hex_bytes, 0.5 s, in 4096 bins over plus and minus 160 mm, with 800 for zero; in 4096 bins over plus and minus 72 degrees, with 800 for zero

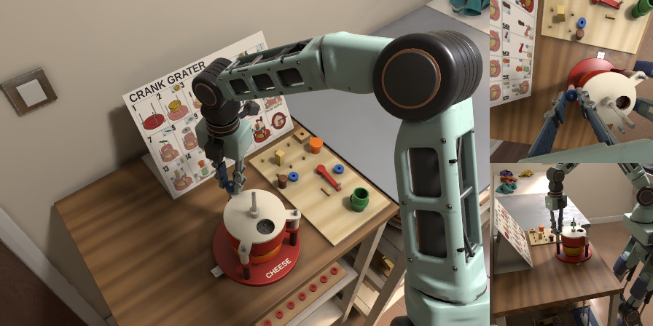R -68 726 550, 0 100 0, 89 0 -46, 26. Base. Camera 889, -4 77 64, 100 5 0

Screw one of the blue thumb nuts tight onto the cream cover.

8078008027FF7FAE11DDD800800800
